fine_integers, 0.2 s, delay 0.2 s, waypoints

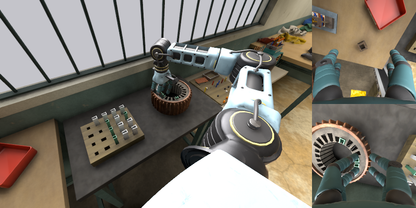R 408 -459 154, -4 -6 -100, 7 100 -6, 23, tips 19 -20 131, 19 20 131, -19 19 131, -19 -19 131. L 511 294 287, 0 0 -100, 0 -100 0, 112, tips 19 66 131, 19 -66 131, -19 -66 131, -19 66 131. Base. Head -49 46. Camera 106 -62 590, 45 -52 -72, -75 -66 0
40753,-45893,15371,-1052,-31046,970,2327,1868,-1951,13091,1857,1996,13137,-1857,1913,13081,-1857,-1930,13059,51075,29381,28711,-31406,-7,30,11170,1857,6611,13104,1857,-6607,13105,-1857,-6607,13105,-1857,6614,13101,0,0,0,-8533,8075

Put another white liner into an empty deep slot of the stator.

48555,-31889,15407,8081,-30068,417,2291,1868,-1917,13094,1857,1988,13125,-1857,1880,13069,-1857,-1938,13054,51052,29438,28708,-31423,-8,16,11170,1857,6611,13104,1857,-6607,13105,-1857,-6607,13105,-1857,6615,13101,11,5,4,-8505,8073
